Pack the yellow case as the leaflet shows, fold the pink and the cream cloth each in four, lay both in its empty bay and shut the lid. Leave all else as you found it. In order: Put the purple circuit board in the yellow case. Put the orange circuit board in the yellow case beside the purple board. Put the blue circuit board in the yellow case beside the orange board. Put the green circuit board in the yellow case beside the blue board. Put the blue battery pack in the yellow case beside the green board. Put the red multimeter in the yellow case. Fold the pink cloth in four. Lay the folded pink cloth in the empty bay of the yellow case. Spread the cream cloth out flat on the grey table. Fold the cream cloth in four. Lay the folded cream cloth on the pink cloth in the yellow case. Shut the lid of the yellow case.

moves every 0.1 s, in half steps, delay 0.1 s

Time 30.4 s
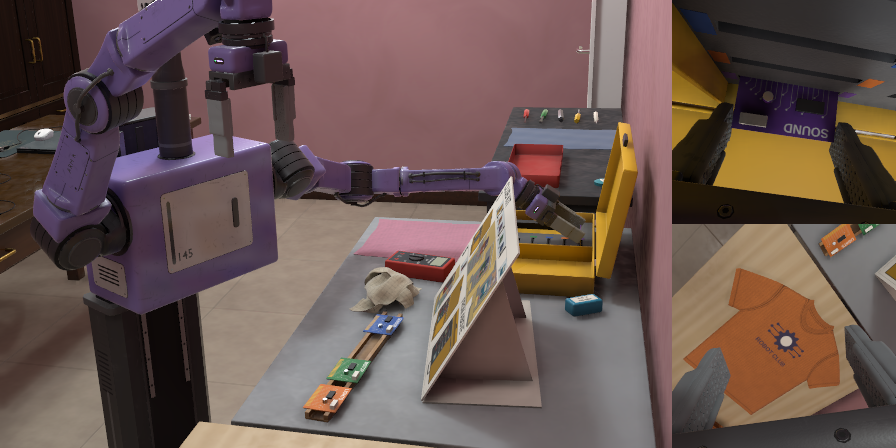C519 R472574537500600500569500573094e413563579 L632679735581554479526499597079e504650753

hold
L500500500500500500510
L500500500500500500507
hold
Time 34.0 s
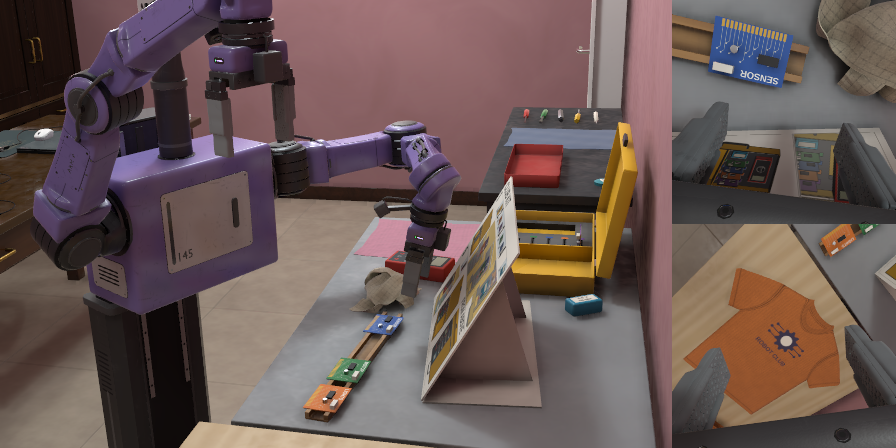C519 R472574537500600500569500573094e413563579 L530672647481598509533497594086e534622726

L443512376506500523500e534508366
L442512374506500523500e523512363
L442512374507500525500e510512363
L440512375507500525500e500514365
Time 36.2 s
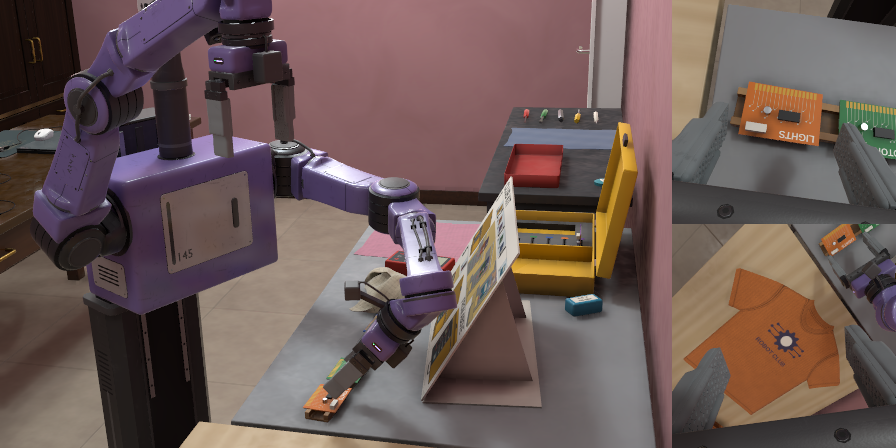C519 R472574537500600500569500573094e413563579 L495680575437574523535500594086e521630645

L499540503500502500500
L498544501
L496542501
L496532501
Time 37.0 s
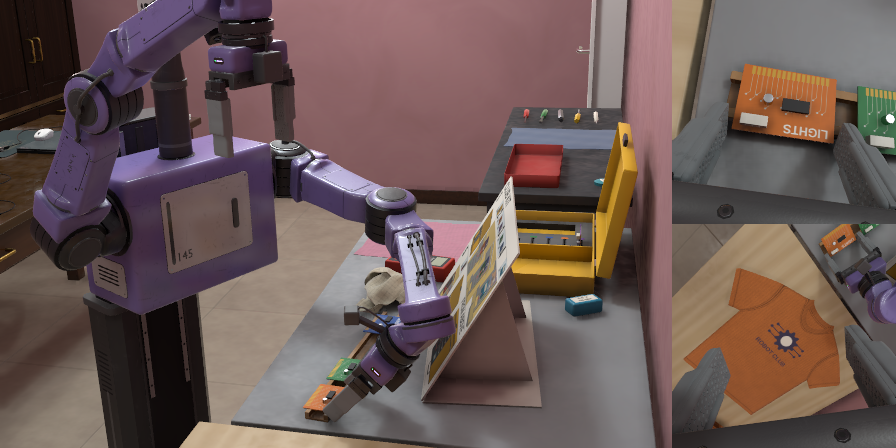C519 R472574537500600500569500572094e413563579 L494690575437574523535500594086e520635644

L500500500500500500494
L500500500
L500500500500500500494
hold
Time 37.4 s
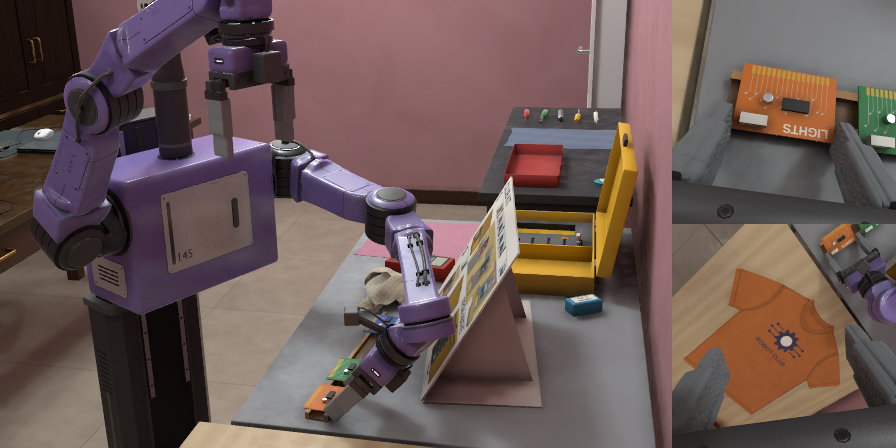C519 R472574537500600500569500573094e413563579 L494690575437574523535500594080e520635644

L500500500500500500494
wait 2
L498490501e502502499
L497476503e507496502
L498458507e515484514
L501446516499500496500e527470523
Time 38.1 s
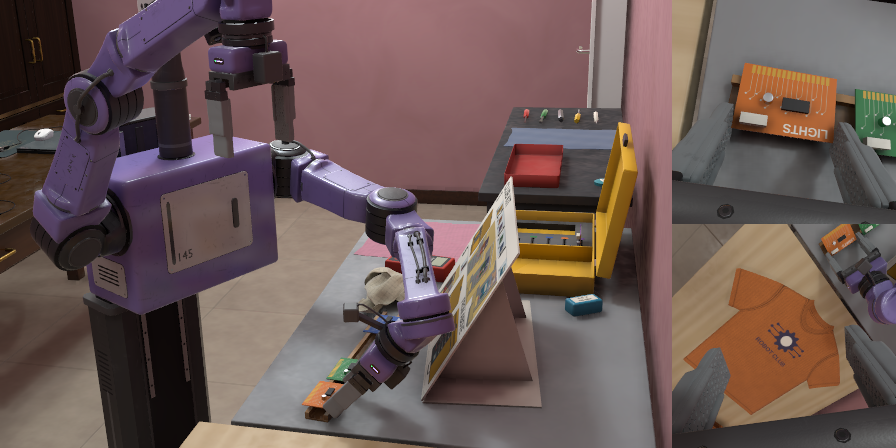C519 R472574537500600500569500573094e413563579 L494688575437574524535500594079e520635645

L512446542497500492500e547468551
L527458571495498487500e566468581
L541472600494498481500e574472612
L549482619492498477500e570476630
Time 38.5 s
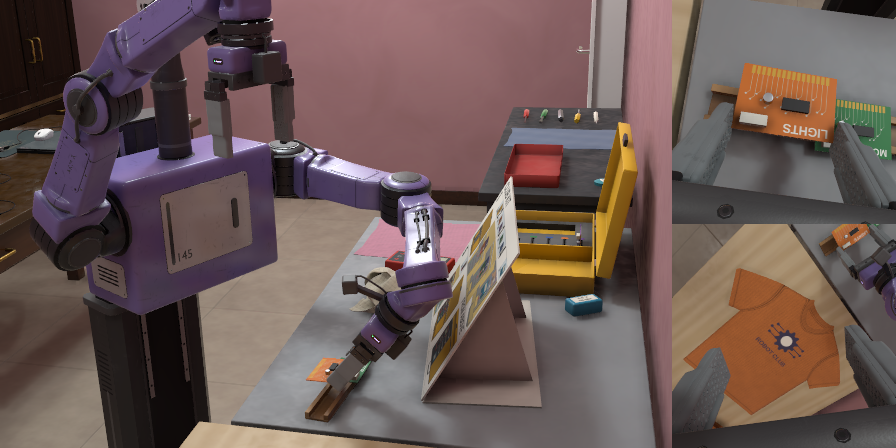C519 R471574537500600500569500572094e413563579 L497680583442578521535500594079e528630653

L554486627492498477500e560476638
L555488631493498475500e546478641
L555490631493498475500e532478641
L555490631493500475500e520482643
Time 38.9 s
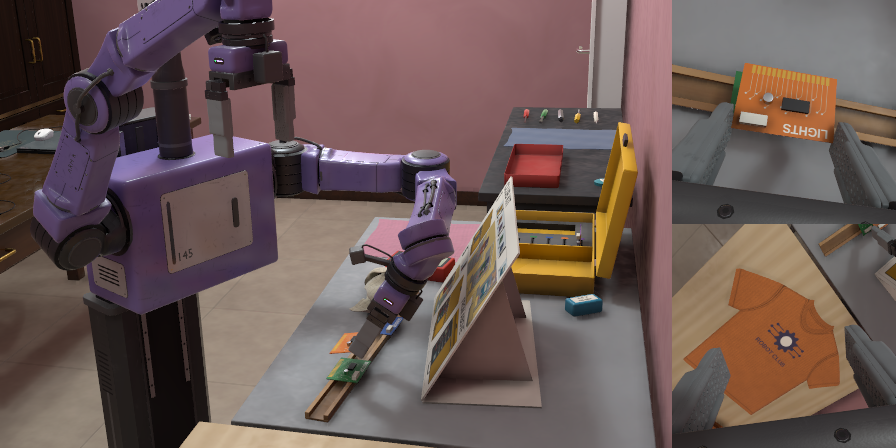C519 R472574537500600500569500572094e413563579 L506677604454587516533501594079e539626676

L555490631493500475500e505484644
L557488630493498475500e492488644
L557488629493498475500e480490644
L557488629493498475500e468494646
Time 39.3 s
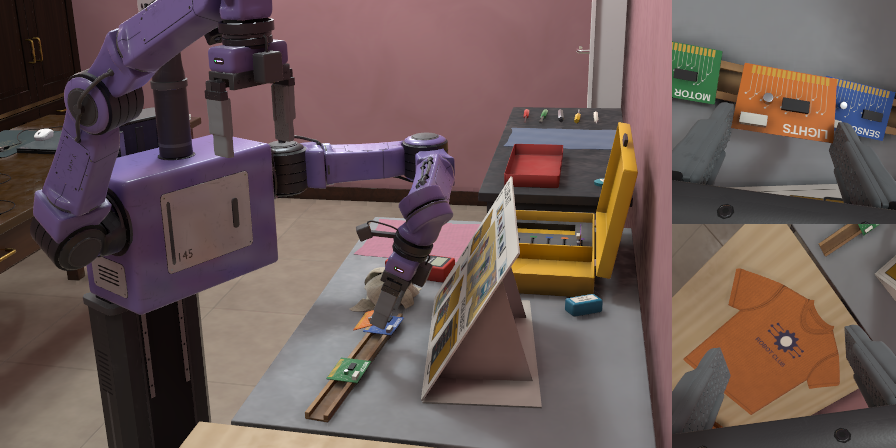C519 R472574537500600500569500573094e413563579 L516675627467594510532501595079e541623701

L557488629493500475500e452498645
L557488630493498475500
L557486630493498475500
L555486631493498475500
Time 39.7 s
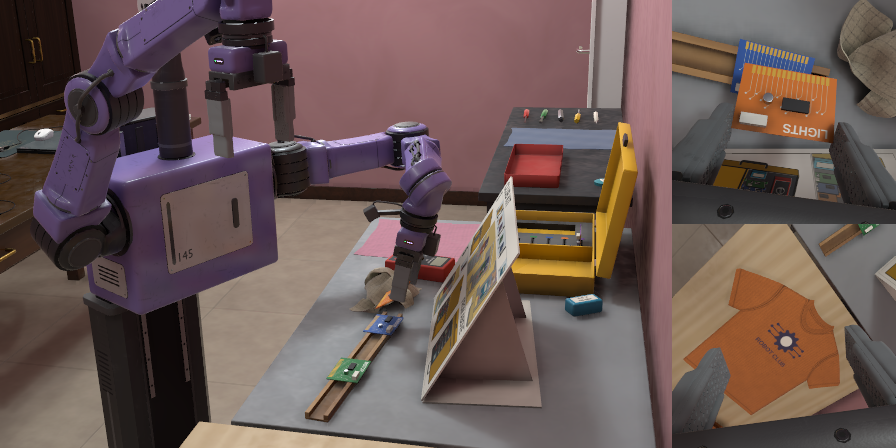C519 R472574537500600500569500573094e413563579 L526673649482598505531501595079e534622727

L557486630493498473500
L557486630493498473500
L559486630493498473500e376516600
L562488627493498475500
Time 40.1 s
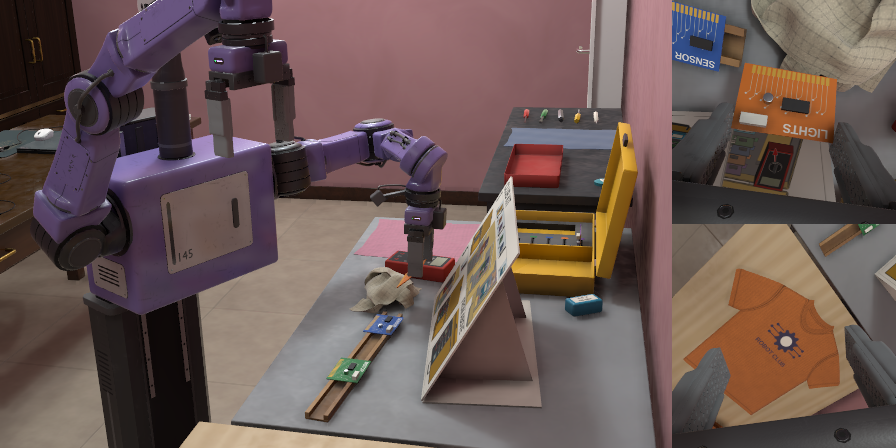C519 R472574538500600500569500573094e413563579 L536670671498600499530502595079e517625749

L571488621493498475500
L579488614493498475500
L591490604493498473500
L601492597493498473500
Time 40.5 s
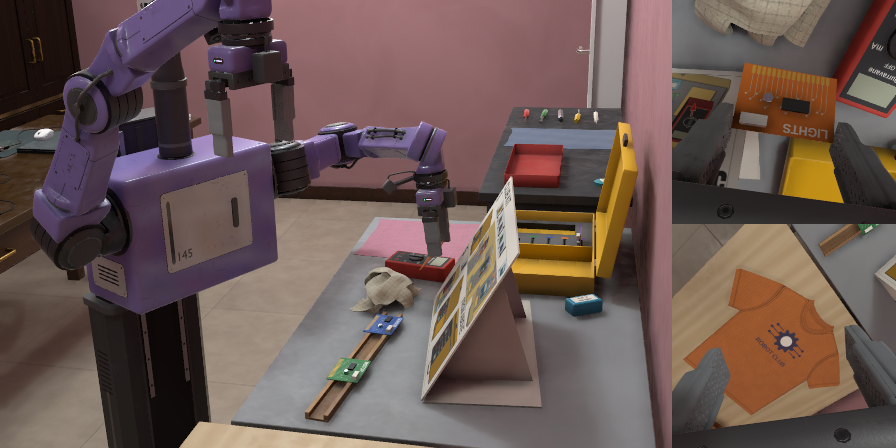C519 R472574538500600500569500572094e413563579 L549668691513599494529502596079e497629762

L613494588491498474500
L620496584491498474500
L625496580493498473500e504536492
L626496577493498473500e513534489
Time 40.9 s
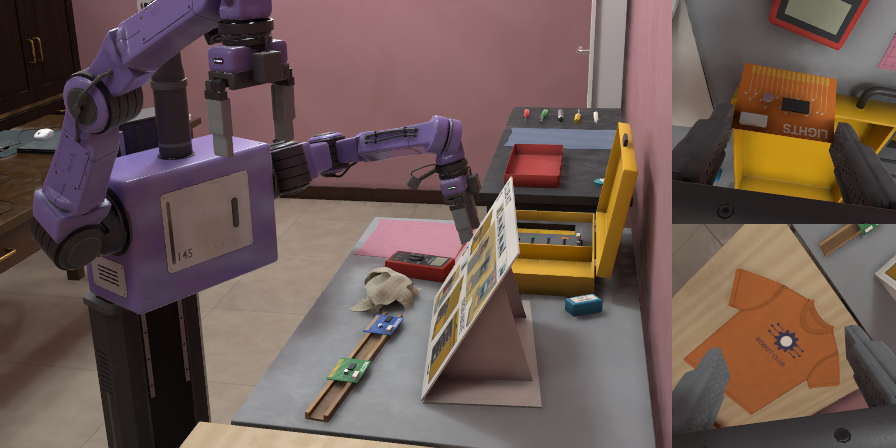C519 R472574538500600500569500572094e413563579 L568667706527595488529503596079e490635764

L628494577493498473500e523532486
L628494577491496474500e525520487
L626494577492496471500e529516486
L625494576492496469500e531512485
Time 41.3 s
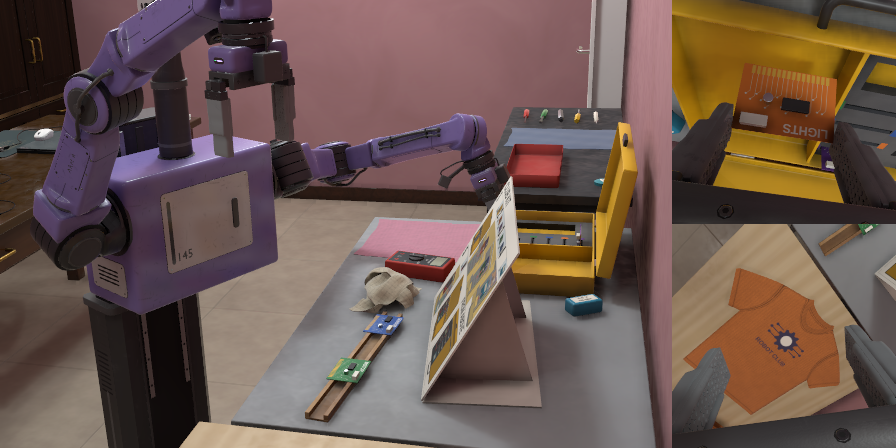C519 R472574538500600500569500572094e413563579 L590666719541590484528504596079e493640761

L621496575491498467500e528514484
L616496572490496463500e526516485
L606502569489496462500e520520485
L593508561489496462500
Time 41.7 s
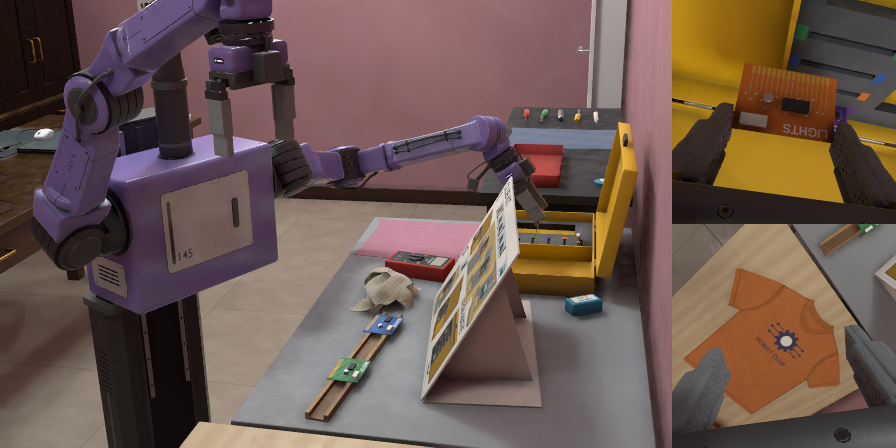C519 R472574537500600500569500572094e413563579 L610666731558579479528505596079e498642759

L570522544492498471500
L548536528494498481500
L528538514
L516530505
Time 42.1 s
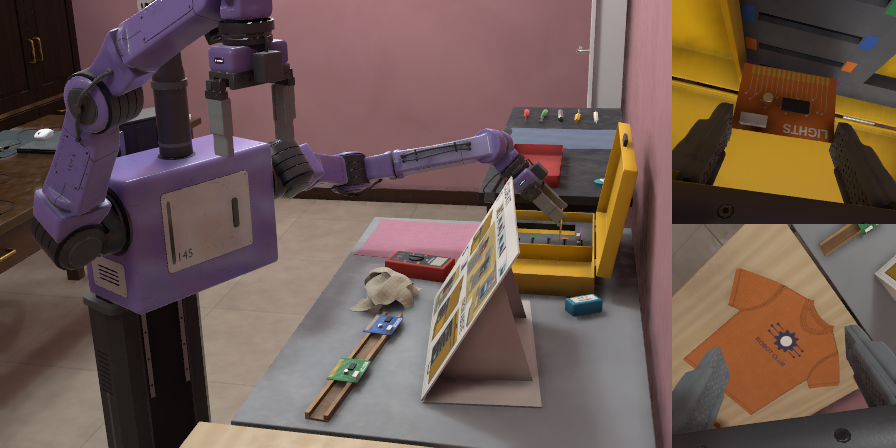C519 R472574538500600500569500573094e413563579 L622670738569568476527507596079e501645757

L506518500
L502508499
hold
hold
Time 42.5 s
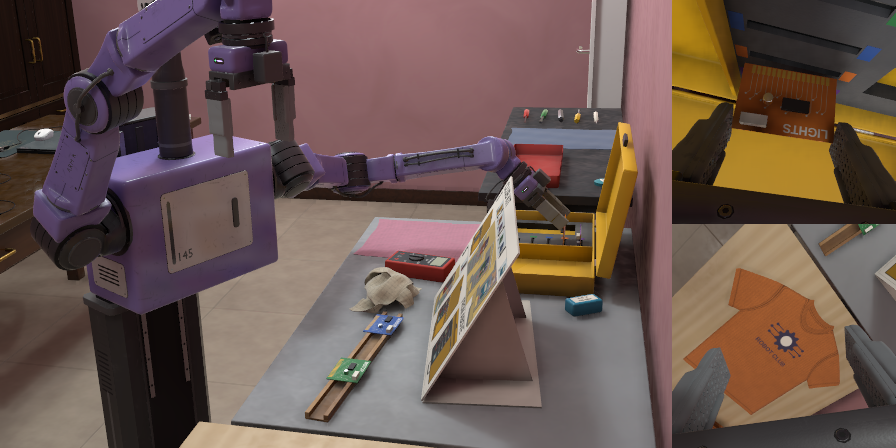C519 R472574538500600500569500572094e413563579 L623673738570567476527506596079e501645756

hold
L500502500
L500504500
L500508500
L500510500
L501510502502498499500
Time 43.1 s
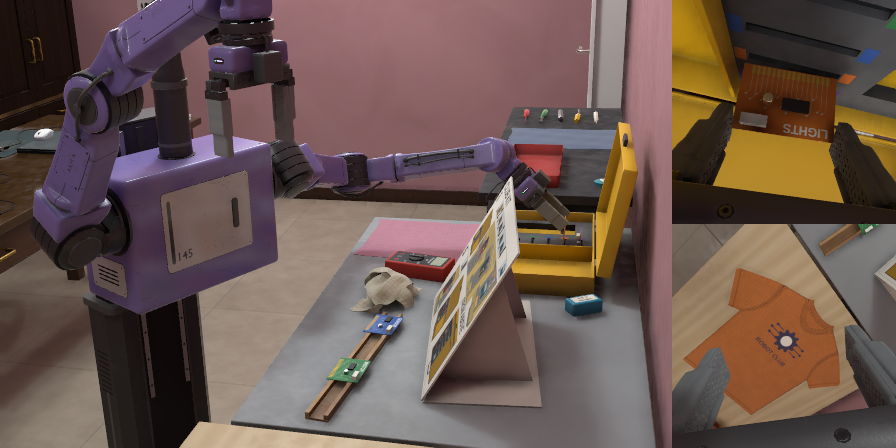C519 R472574538500600500569500573094e413563579 L623674738570567476527506596079e501645756

L501510504
L500508500508500497500
L499510496511500496500
L498512494511500496500
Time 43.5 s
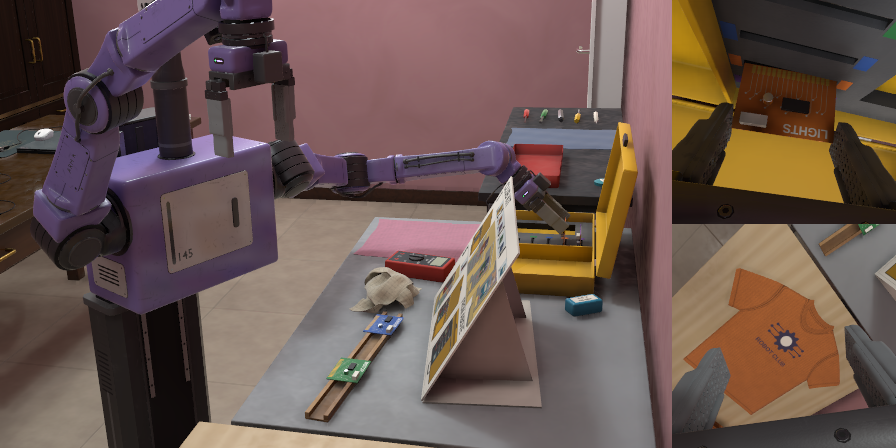C519 R472574538500600500569500573094e413563579 L624676738571567477527505596079e501645756

L497516497
L497516499
L499512498
L499506498
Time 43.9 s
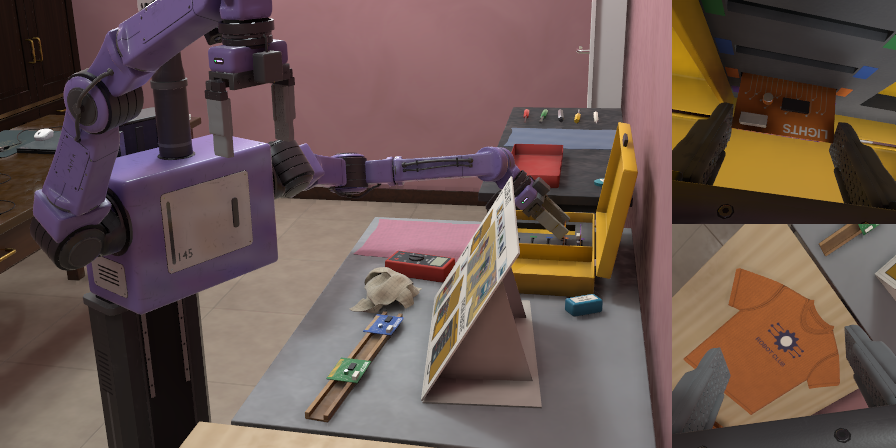C519 R472574538500600500569500572094e413563579 L623678738572567481527500596079e500645757

hold
hold
L500500500500500500510
L500500500500500500507
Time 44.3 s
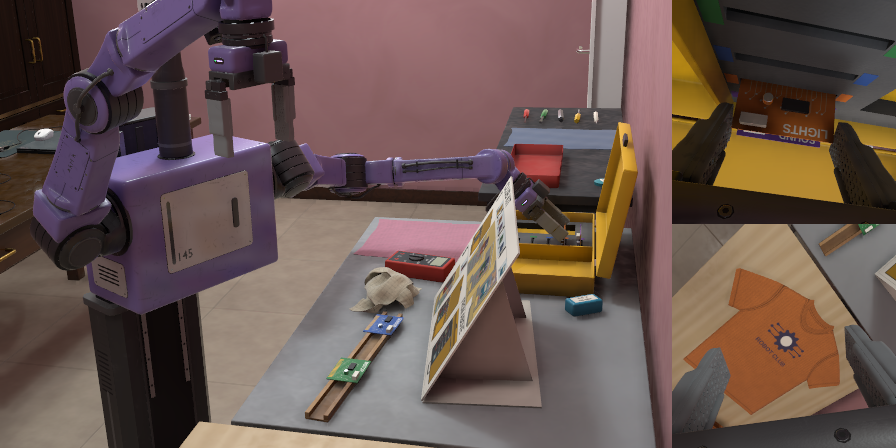C519 R472574538500600500569500573094e413563579 L623679737572567481527500596079e500645757

hold
hold
L496492501
L490480501
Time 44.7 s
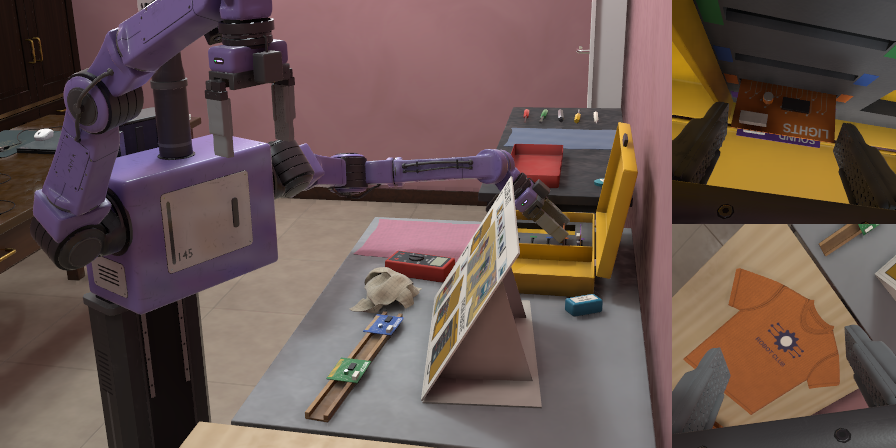C519 R472574538500600500569500573094e413563579 L623679737572567481526500596086e500645756

L477462501501500502500e485506505
L462444500501500504500e474508509
L441442488503502509500
L420456470506502519500
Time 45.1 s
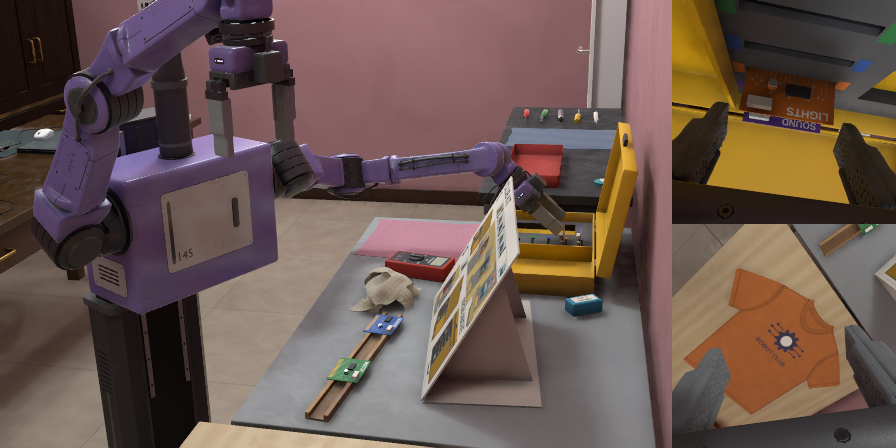C519 R472574538500600500569500573094e413563579 L620674738571568481527500596086e498646757

L401474451509502526500
L388488439512502534500
L382496433512502536500e472478516
L379498430513502538500e479476513
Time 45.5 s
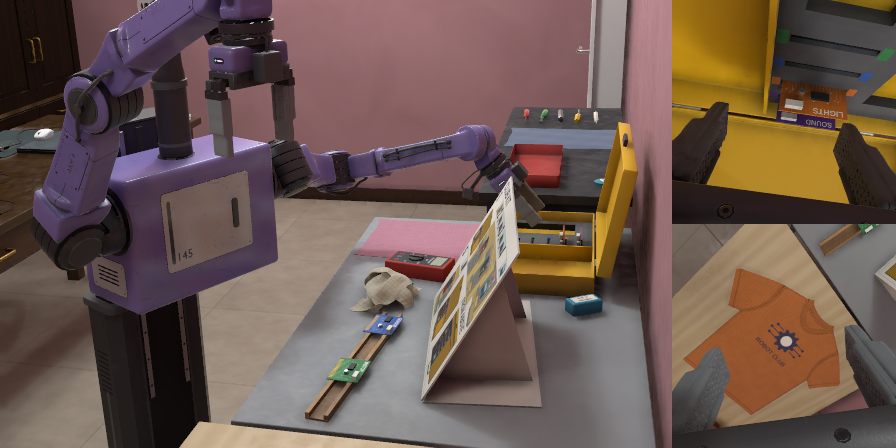C519 R472574538500600500569500572094e413563579 L604668731562577483528499596086e491644761

L379500430511502538500
L377500430512504540500
L377498430512504540500
L376498428514504540500
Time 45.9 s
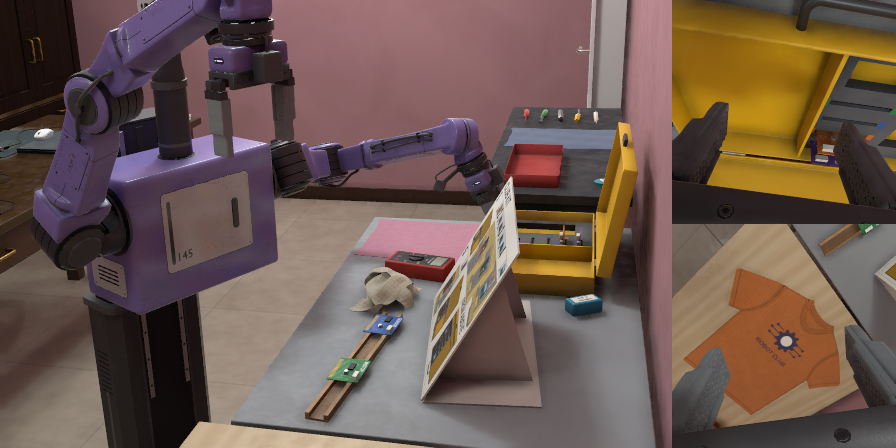C519 R472574538500600500569500572094e413563579 L584667719543589489529498596086e488640763

L376498428513502538500
L376496428511502538500
L380498427511502538500
L385500423512504540500e543458490
